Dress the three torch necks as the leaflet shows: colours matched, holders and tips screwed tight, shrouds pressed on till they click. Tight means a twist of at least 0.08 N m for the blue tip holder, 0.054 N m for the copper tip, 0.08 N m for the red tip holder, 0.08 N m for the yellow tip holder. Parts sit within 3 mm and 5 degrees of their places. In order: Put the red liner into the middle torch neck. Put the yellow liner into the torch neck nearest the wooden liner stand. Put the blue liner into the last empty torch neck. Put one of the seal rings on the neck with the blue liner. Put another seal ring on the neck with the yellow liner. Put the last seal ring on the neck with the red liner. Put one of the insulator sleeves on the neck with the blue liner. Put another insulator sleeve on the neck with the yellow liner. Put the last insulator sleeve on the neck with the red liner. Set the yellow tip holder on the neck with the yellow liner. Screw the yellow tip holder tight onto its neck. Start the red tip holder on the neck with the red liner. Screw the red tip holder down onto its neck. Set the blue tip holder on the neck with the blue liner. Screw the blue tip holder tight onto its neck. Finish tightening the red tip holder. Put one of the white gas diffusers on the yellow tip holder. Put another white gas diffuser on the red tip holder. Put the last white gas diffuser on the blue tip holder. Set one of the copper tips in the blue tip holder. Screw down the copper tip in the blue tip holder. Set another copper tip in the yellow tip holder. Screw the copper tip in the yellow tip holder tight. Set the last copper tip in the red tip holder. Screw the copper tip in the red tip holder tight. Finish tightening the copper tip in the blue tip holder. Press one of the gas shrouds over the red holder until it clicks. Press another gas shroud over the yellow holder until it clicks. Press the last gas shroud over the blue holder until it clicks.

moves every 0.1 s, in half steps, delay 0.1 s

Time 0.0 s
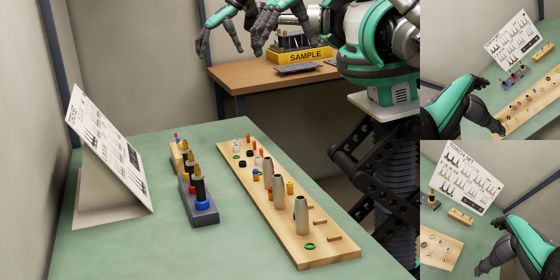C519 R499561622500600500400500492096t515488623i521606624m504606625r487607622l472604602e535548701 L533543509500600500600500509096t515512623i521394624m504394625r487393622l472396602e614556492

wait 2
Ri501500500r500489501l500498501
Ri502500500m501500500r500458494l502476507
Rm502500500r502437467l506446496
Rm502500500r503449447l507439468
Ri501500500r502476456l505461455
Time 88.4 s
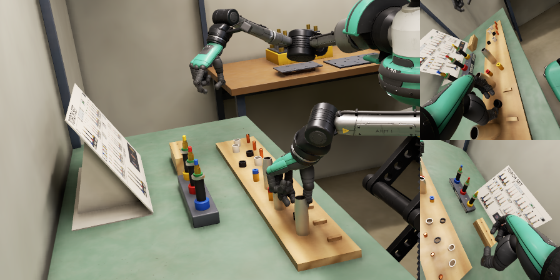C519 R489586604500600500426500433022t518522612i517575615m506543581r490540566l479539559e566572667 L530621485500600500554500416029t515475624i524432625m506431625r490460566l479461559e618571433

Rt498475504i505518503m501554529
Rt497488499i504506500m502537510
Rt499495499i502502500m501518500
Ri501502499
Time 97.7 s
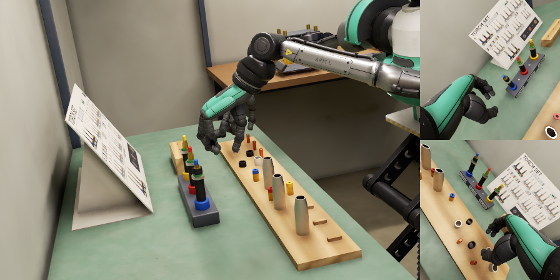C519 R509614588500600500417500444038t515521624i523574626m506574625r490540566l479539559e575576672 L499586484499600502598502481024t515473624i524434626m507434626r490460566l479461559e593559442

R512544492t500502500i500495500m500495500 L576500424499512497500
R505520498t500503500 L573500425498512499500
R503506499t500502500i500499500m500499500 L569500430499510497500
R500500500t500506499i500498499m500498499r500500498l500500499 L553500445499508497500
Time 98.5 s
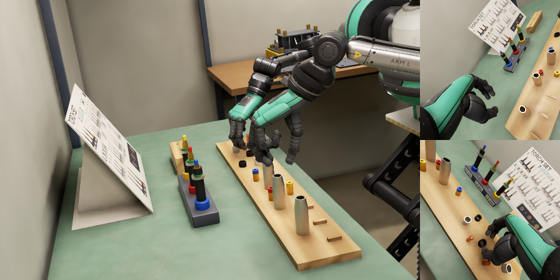C519 R511622586500600500417500444029t515525624i523568625m507569625r490540565l479539559e577578672 L521586462500600500595500470024t515473624i524434626m507435626r490460566l479461559e621558431

Rt500500501i500501500m500501500 L500498500
R500500500t500502500i500498500m500498500
R501510498t500502500i500498500m500498500
R501522498t500507498i500495499m500496499r500500497l501500498
R501528498t500502500i500499500m500499500r500499500l501500500
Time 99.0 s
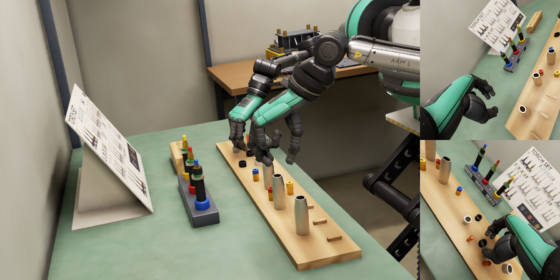C519 R511623586500600500418500443025t515527624i523566625m506567625r490540566l478539560e577579672 L521586462500600500595500470024t515473624i524434626m507435626r490460566l479461559e621558431

R500526500t500501500i500498500m500498500r500500501
R500518500t500501501i500497501m500496501
R500510500t500503500i500495500
Rt500504500i500495500m500495500 L500500500
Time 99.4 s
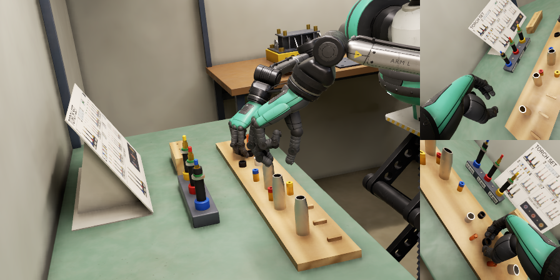C519 R511628586499600500418500443019t515530624i523563626m506563626r490540566l479539560e577580671 L521586462500600500595500470024t515473624i524434626m507435626r490460566l479461559e621558431

Rt500504500i500493499m500494499
Rt500499500i500499500m500494500
Rt500503499i500498499m500499499
Rt501508498i499496499m500498499r500500498l500500498
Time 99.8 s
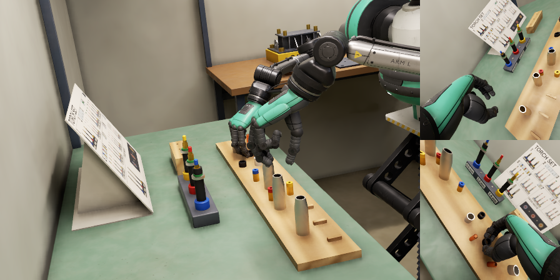C519 R511628585499600500418499443015t515530625i524560626m506559626r490540566l479539560e577580671 L520586462500600500595500470024t515473624i524434626m507435626r490460566l479461559e621558431

Rt501511497i499495498m500498498r500500497
Rl501500497
Ri499495498m500496498r500500497
R499500502r500500497l501500497
R500486500r500500497
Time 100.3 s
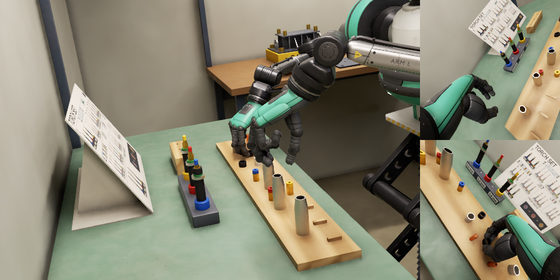C519 R511628585499600500418499443014t515531624i524560625m506560625r490540563l479539557e577581671 L521586462500600500595500470024t515473624i524434626m507435626r490460566l479461559e621558431

R498466499
R492436493500496500500r500500497l500500498
R482414485500490500500
R468412471498484499500
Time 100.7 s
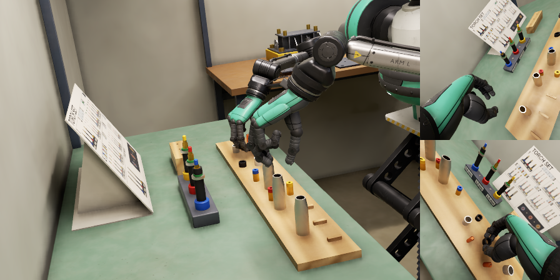C519 R511621585500600500418500443014t515532624i524560625m507560625r490540560l479539554e576579671 L520586462500600500595500470024t515473624i524434626m507435626r490460566l479461559e621558431

R454424457499480497500r500501498l500501498
R441436446501476498500
R433444438500474500500
R430450435499474502500r499501499l500501499
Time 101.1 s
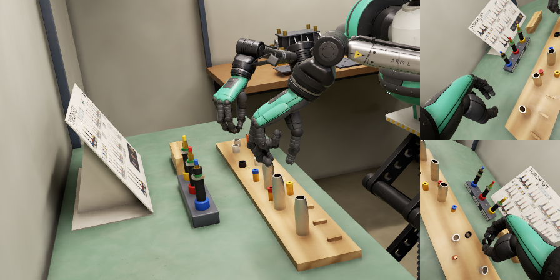C519 R502605577501600500427500432014t515532624i524560625m507560625r491541557l479540552e564581661 L520586462500600500595500470024t515473624i524434626m507435626r490460566l479461559e621558431

R427452434499474502500
R425454433499474502500
R424460431499474502500r500502499
R427474434499478502500
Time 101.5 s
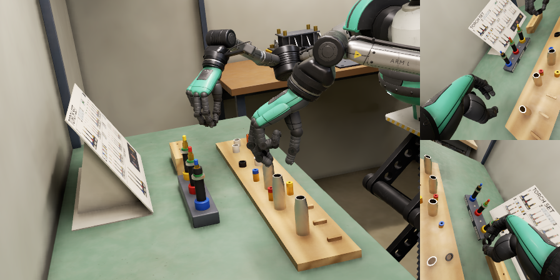C519 R486595563501600500441500419014t515532624i524560625m507560625r490541557l478541551e549579642 L520586462500600500595500470024t515473624i524434626m507435626r490460566l479461559e621558431

R433488438499480502500
R449506455499488502500
R466520472
R481518488
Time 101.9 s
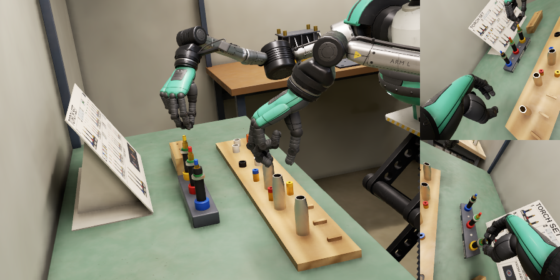C519 R473592550502600500454501411014t515532624i524560625m507560625r490543556l478541551e541573623 L520586462500600500595500470024t515473624i524434626m507435626r490460566l479461559e621558431

R493508497
hold
R500502500499500502500
hold
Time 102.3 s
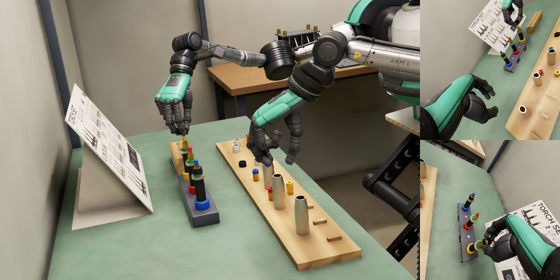C519 R470594549501600500453500412014t515532624i524560625m507560625r490543556l478541551e541573620 L520586462500600500595500470024t515473624i524434626m507435626r490460566l479461559e621558431

hold
hold
hold
R499504502
R499510502499500502500
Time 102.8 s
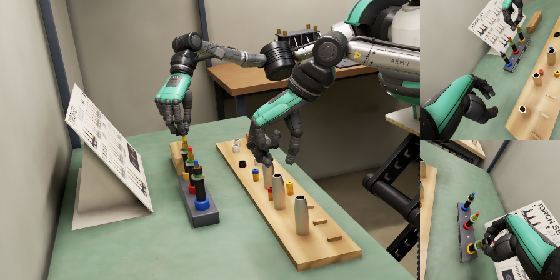C519 R470594549500600499454500411014t515532624i524560625m507560625r490543556l478541551e541573620 L520586462500600500595500470024t515473624i524434626m507435626r490460566l479461559e621558431

R499516502
R499518502
R500516500e501504509
R500514500
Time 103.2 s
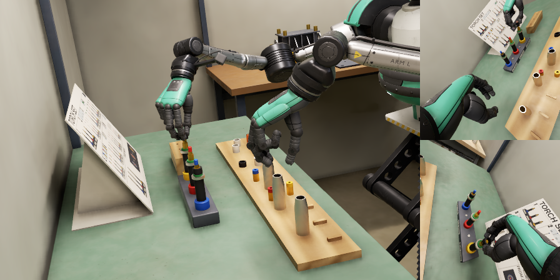C519 R470598549499600499454499411014t515532624i524560625m507560625r490543556l478541551e541575621 L520586462500600500595500470024t515473624i524434626m507435626r490460566l479461559e621558431

R500510500
R500506500500506500500
R502504501500532500500
R502504501500562500500
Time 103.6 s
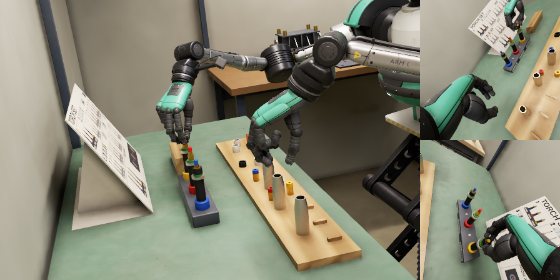C519 R470600549499600499450499413014t515532624i524560625m507560625r490543556l478541551e541575622 L520586462500600500595500470024t515473624i524434626m507435626r490460566l479461559e621558431

R502502501500578500500
R503502499502580501500
R500500500502580501500
R501502498500574500500
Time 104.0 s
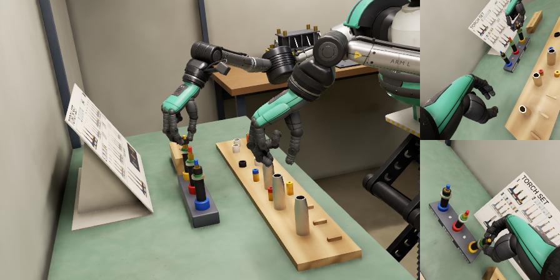C519 R470601549499600500412499452013t515532624i524560625m507560625r490543556l478541551e542577625 L520586462500600500595500470024t515473624i524434626m507435626r490460566l479461559e621558431

R501502498500548500500
R500502500
hold
hold
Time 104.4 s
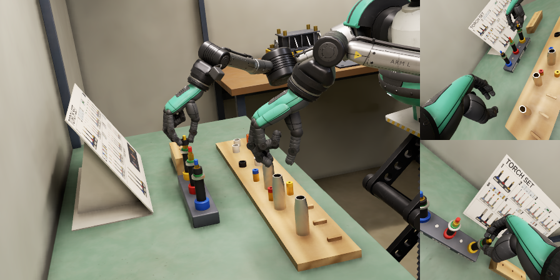C519 R470601549499600500402499479014t515532624i524560625m507560625r490543556l478541551e542578621 L520586462500600500595500470024t515473624i524434626m507435626r490460566l479461559e621558431

hold
R500506500
R500512500
R502514501
R502510501500502500500t501507498i499496499m500497499
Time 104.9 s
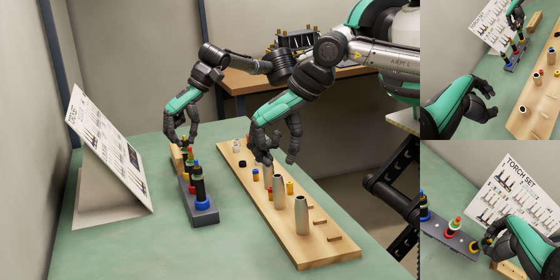C519 R470602549499600500402499478014t515532624i524560625m507560625r490543556l478541551e542578621 L520586462500600500595500470024t515473624i524434626m507435626r490460566l479461559e621558431

R500506500500506500500t500502500i500499500m500499500
R500502500500508500500t500499500i500501500m500501500
Rt500499500i500501500
Rt500498500i500502500m500502500
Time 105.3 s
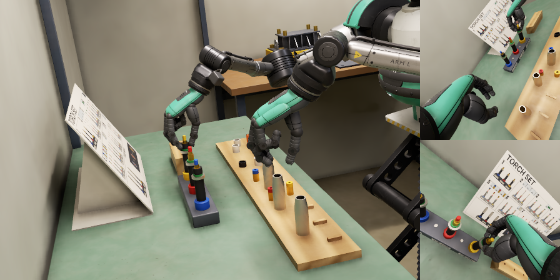C519 R470604549499600500402499482015t515530624i524561626m507560625r490543556l478541551e542579621 L521586462500600500595500470024t515473624i524434626m507435626r490460566l479461559e621558431

R500500500t500498500i500503500m500503500
Rt500494500i500507500m500508500r500499501l500499501
Rt500496500r500499502l501498503
Rr500498506l500498505
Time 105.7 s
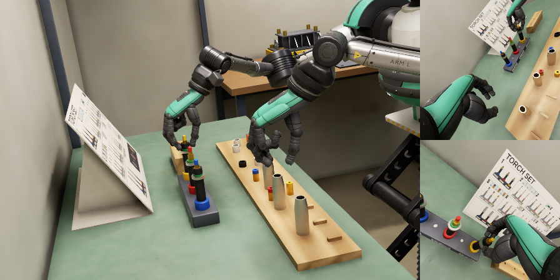C519 R470604549499600500402499482022t515528624i524565626m507564625r490543556l478541551e542579620 L520586462500600500595500470024t515473624i524434626m507435626r490460566l479461559e621558431

R500496500m500501500r500499504
R500484500
R502468501r500498503l501500502
R502446501r500498503
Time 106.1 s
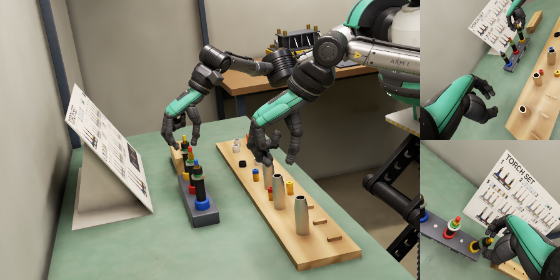C519 R470603549499600500402499482029t515525624i524569626m507569625r490541561l478539556e542578620 L520586462500600500595500470024t515473624i524434626m507435626r490460566l479461559e621558431

R506434502500496500500r500499503l501500502
R520454510500486500500r500500502l500500502
R535484520500476500500e507500543
R551514528501468498500r500501501l500500502
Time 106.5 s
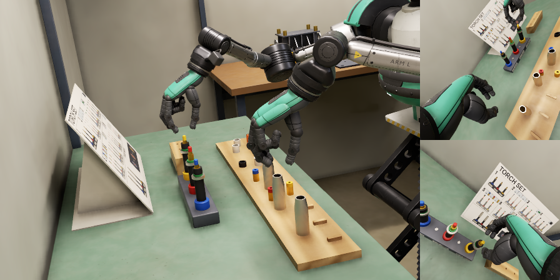C519 R472592550498600500402499478029t515525624i524569626m507569625r490539564l479539558e541575621 L520586462500600500595500470024t515473624i524434626m507435626r490460566l479461559e621558431

R566530536501464498500r500501501
R575544539499464497500
R579548540499464497500
R577556540499464497500
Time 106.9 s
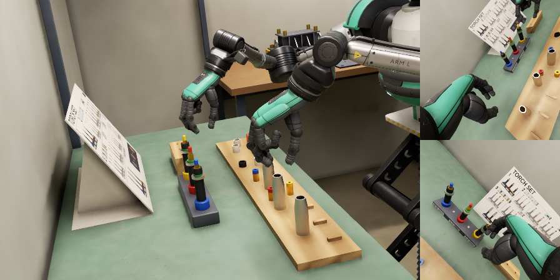C519 R484597556499600500411499455029t515525624i524569626m507569625r490540566l479539560e547580636 L520586462500600500595500470024t515473624i524434626m507435626r490460566l479461559e621558431

R575568539501466498500
R565580533501474498500
R554584527499482497500e548514554
R536570518499490497500
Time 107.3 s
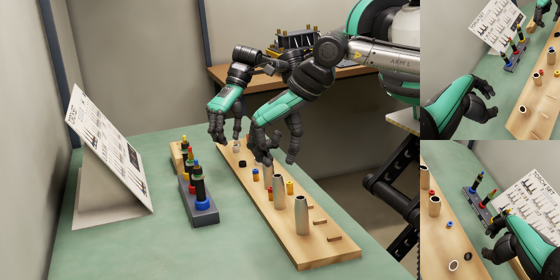C519 R500611564499600500423499436029t515525624i524569626m507569625r490540566l479539560e558586651 L520586462500600500595500470024t515473624i524434626m507435626r490460566l479461559e621558431

R521546512
R509524505
hold
R500502500
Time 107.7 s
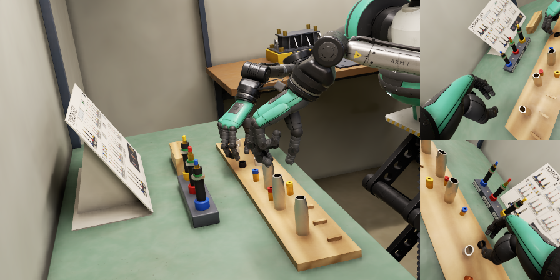C519 R505622567500600500426500433029t515525624i524569626m507569625r490540566l479539560e563587657 L520586462500600500595500470024t515473624i524434626m507435626r490460566l479461559e621558431

hold
hold
R502512501t500502500i500498500m500499500
R502524501t501506499i499496499m500497499r500500499l500500498
R501528503t500501500i500498500m500499500r499500500l500500499
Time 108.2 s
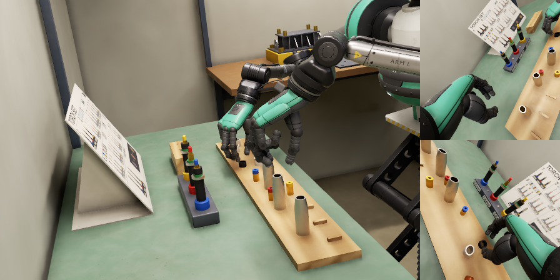C519 R505623567500600500426500433028t515525624i524569626m507569625r490540566l479539560e563587657 L520586462500600500595500470024t515473624i524434626m507435626r490460566l479461559e621558431

R501526503t500504499i500497499m500497499r500500499
R502518501t500500501i500499500m500499500r500500501l500500501
R500510500t500503500i500496500m500496500
Rm500496501
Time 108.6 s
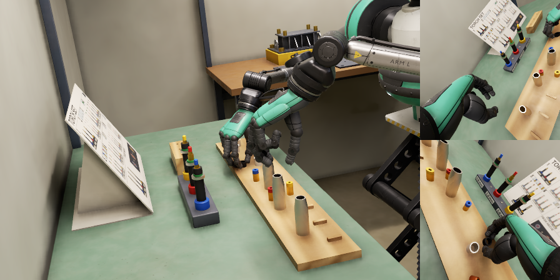C519 R505628567500600500426500433021t515529624i524565625m507566625r490540565l478539559e564589657 L520586462500600500595500470024t515473624i524434626m507435626r490460566l479461559e621558431

R500504500t500504500i500496500
Ri500495500m500495500
Rt500504500m500495500
Rt500500499i500501500m500494500
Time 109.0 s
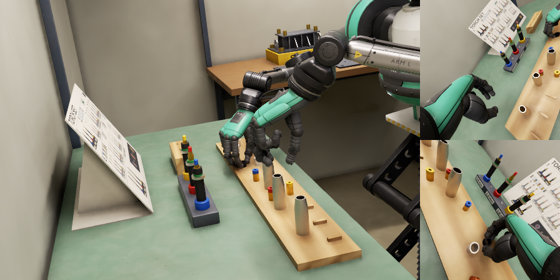C519 R505628567500600500426500433017t515529625i524561625m507562626r490540566l478539560e564589657 L521586462500600500595500470024t515473624i524434626m507435626r490460566l479461559e621558431

Rt500505499i500499499m500499499r500500499
Rt501510497i499497499m499498498r500500497l501500497
Rt501512497i499496499
R500502500t501510498r500500497
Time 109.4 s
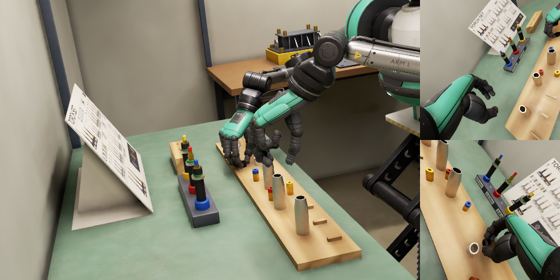C519 R505628567500600500426500433016t515529624i524560625m507560625r490540565l478539559e564589657 L521586462500600500595500470024t515473624i524434626m507435626r490460566l479461559e621558431

R500488500m500497499r500500497l501501497
R498470499502498501500m500496499r500500497
R494438493502496501500t500508498r500500497
R489416483500494500500r500500497l500500498
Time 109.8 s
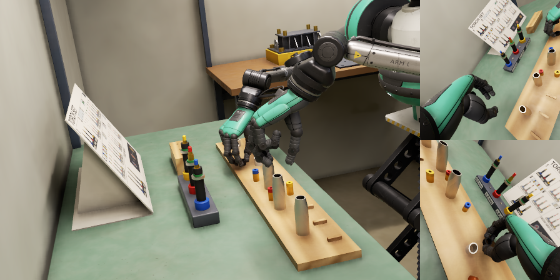C519 R505626567500600500426500432014t515531624i524561625m506561625r490540561l479540555e564588657 L520586462500600500595500470024t515473624i524434626m507435626r490460566l479461559e621558431

R478414468500490500500
R467422458500486500500i499495499m500496498r500501497l500500498
R457432443500482500500
R452442435500482500500
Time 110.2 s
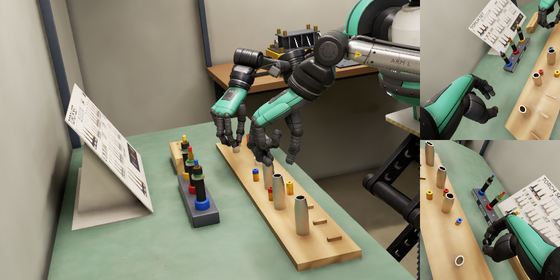C519 R501609561500600501431500427014t515531624i524561625m506561625r490540558l479540553e556585650 L521586462500600500595500470024t515473624i524434626m507435626r490460566l479461559e621558431

R448448429500482500500r499501499l500501499
R445450426499482502500
R444454421499480502500
R442460422499480502500r500502499l500501499
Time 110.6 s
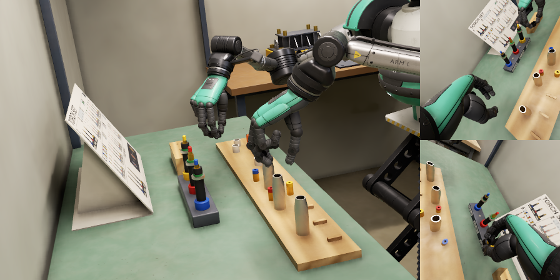C519 R490597547500600501442501419014t515531624i523560626m506560625r490541557l478541552e545580632 L520586462500600500595500470024t515473624i524434626m507435626r490460566l479461559e621558431

R445472426497482501500
R450486434497486501500
R463506450
R473520469
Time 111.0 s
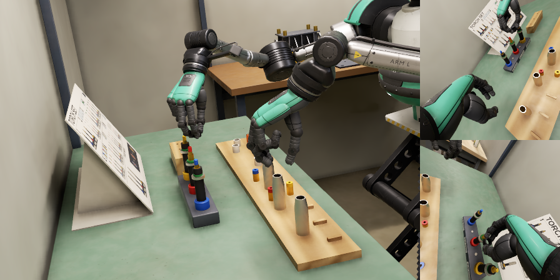C519 R478591531501600500453501412014t515531624i523560626m506560625r490543556l478542551e540571612 L520586462500600500595500470024t515473624i524434626m507435626r490460566l479461559e621558431

R486518486
R493508495499500502500
hold
R500500500499500502500
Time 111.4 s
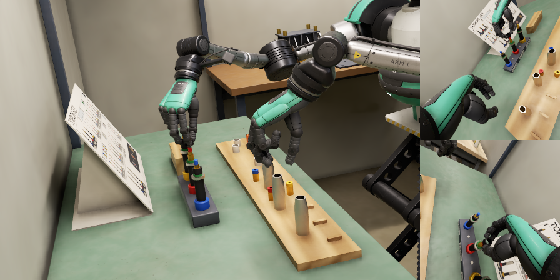C519 R475594527500600500454500411014t515531624i523560626m506560625r490543556l478542551e540570606 L520586462500600500595500470024t515473624i524434626m507435626r490460566l479461559e621558431

hold
hold
R499506502495500496500
R499510504491500495500
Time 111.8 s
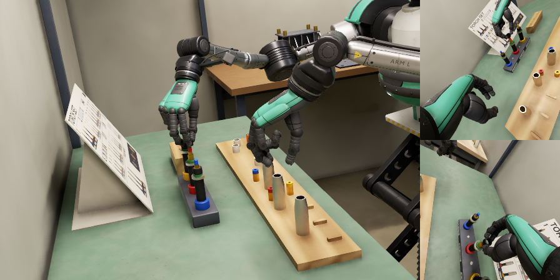C519 R474594527500600500454500411014t515531624i523560626m506560625r490543556l478542551e540570606 L520586462500600500595500470024t515473624i524434626m507435626r490460566l479461559e621558431

R499516504493500495500
R502516501
R503516499
R500516500
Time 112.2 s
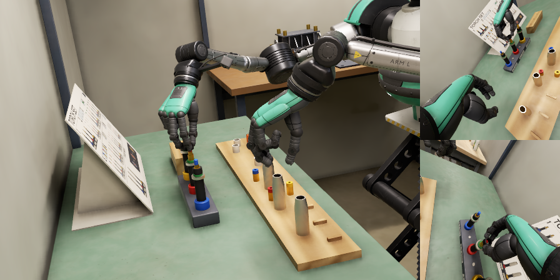C519 R474597527503600496454497411014t515531624i523560626m506560625r490543556l478542551e540573607 L520586462500600500595500470024t515473624i524434626m507435626r490460566l479461559e621558431

R500512500
R500508500500506500500e499500508
R500504500500532500500
R502502501500562500500
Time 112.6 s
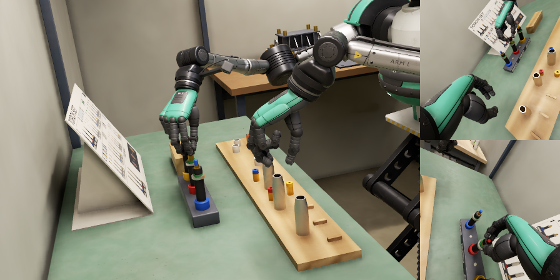C519 R474600527503600496453497412014t515531624i523560626m506560625r490543556l478542551e540574608 L520586462500600500595500470024t515473624i524434626m507435626r490460566l479461559e621558431

R502502501500578500500
R503500499500580500500
R501502498500580500500
R501502498502576501500
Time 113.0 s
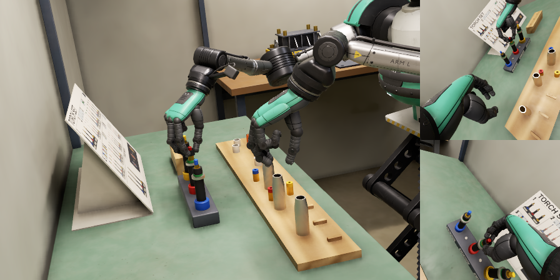C519 R475600527500600495416497445014t515531624i523560626m506560625r490543556l478542551e541575610 L520586462500600500595500470024t515473624i524434626m507435626r490460566l479461559e621558431

R500502500502548501500
R500502500
hold
Rt500507498i499494498m500497499
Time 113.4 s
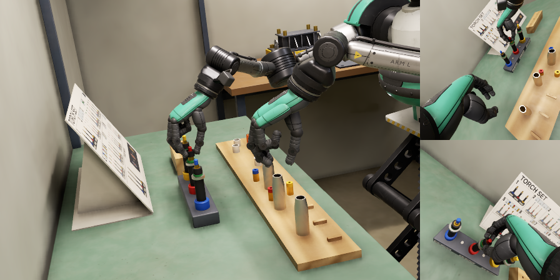C519 R474601527498600495402497478014t515531624i523560626m506560625r490543556l478542551e541575606 L520586462500600500595500470024t515473624i524434626m507435626r490460566l479461559e621558431

hold
hold
R500504500500502500500
R502510501
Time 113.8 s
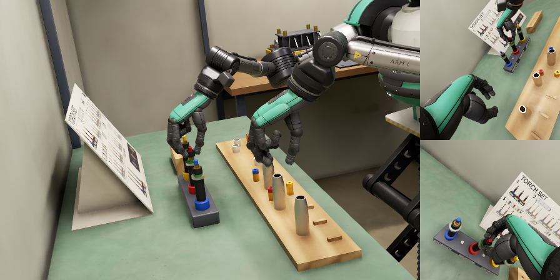C519 R474601527498600495403497478014t514531624i523560625m506561625r490543556l478542551e541575606 L520586462500600500595500470024t515473624i524434626m507435626r490460566l479461559e621558431

R502512501
R500508500t501505499i500497499m500498500
R500506500500504500500t500502500i500499500m500499500
R502502501500508500500t500499500i500501500m500501500
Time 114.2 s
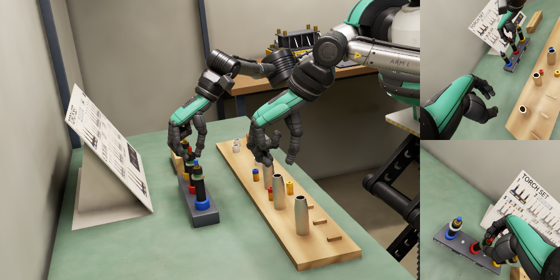C519 R474603527498600495402497479014t514531624i523560625m506561626r490543556l478542551e541576606 L520586462500600500595500470024t515473624i524434626m507435626r490460566l479461559e621558431

Rt500499500i500501500
Rt500498500i500502500m500502500
Rt500497500i500502500m500503500
Rt500494500i499507500m500506500r500499501l500499501
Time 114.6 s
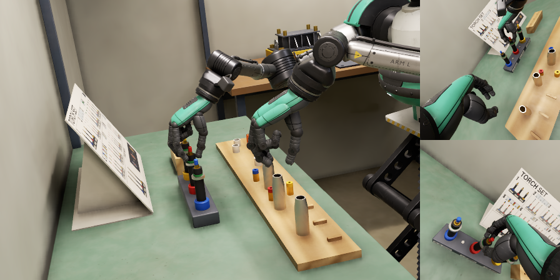C519 R475604527498600495402497482018t513529624i524561626m506562626r490543556l478542551e541576606 L520586462500600500595500470024t515473624i524434626m507435626r490460566l479461559e621558431

Rt501496500i500507500m500506500r500499502
Rr500498506l501498505
Rt501500500r500499504l501499504
R500496500r500497504l501498504
